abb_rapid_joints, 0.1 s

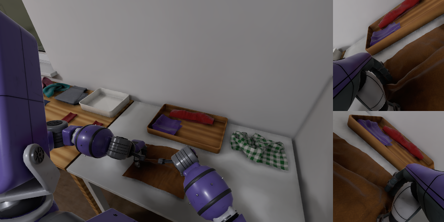R joints 74 51 -51 119 38 -75 46, 520 -167 808, 0 0 -100, 98 18 0, 50, tips 15 14 124, 24 79 125, 6 79 125, -10 41 66. L joints 98 28 -85 119 31 -99 94, 484 30 808, 0 0 -100, -98 -18 0, 50, tips 15 -15 125, 24 -79 126, 6 -80 125, -10 -41 66. Torso joints 343. Base. Camera 88 -302 1468, 71 34 -61, 41 -91 -3
T_ROB_R: MoveAbsJ [73.7,50.8,-50.9,119.1,37.7,-75.1,45.9], vmax, fine, tool0;
T_ROB_R: g_MoveTo 49.9;
T_ROB_R: Set_thumb [15.2,14.1,124.4];
T_ROB_R: Set_index [23.9,79.0,125.2];
T_ROB_R: Set_middle [6.3,79.2,125.1];
T_ROB_R: Set_ring [-9.8,40.5,65.8];
T_ROB_L: MoveAbsJ [97.9,28.1,-84.7,118.9,30.9,-99.2,94.4], vmax, fine, tool0;
T_ROB_L: g_MoveTo 50.0;
T_ROB_L: Set_thumb [15.1,-14.6,124.6];
T_ROB_L: Set_index [23.5,-79.3,125.9];
T_ROB_L: Set_middle [6.2,-79.8,125.3];
T_ROB_L: Set_ring [-9.9,-40.5,66.0];
Set_torso [343.2];
Set_base [0.0,0.0,0.0];

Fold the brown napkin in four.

T_ROB_R: MoveAbsJ [74.0,50.9,-50.7,119.2,38.4,-75.1,45.3], vmax, fine, tool0;
T_ROB_R: g_MoveTo 50.3;
T_ROB_R: Set_thumb [15.2,13.6,124.6];
T_ROB_R: Set_index [24.0,79.3,125.3];
T_ROB_R: Set_middle [6.5,78.5,125.3];
T_ROB_R: Set_ring [-9.8,40.6,65.8];
T_ROB_L: MoveAbsJ [98.1,28.1,-84.4,119.1,31.2,-99.6,94.3], vmax, fine, tool0;
T_ROB_L: g_MoveTo 50.3;
T_ROB_L: Set_thumb [15.1,-14.7,124.6];
T_ROB_L: Set_index [23.5,-79.4,125.8];
T_ROB_L: Set_middle [6.2,-79.8,125.2];
T_ROB_L: Set_ring [-9.9,-40.5,65.8];
Set_base [0.2,0.0,0.0];
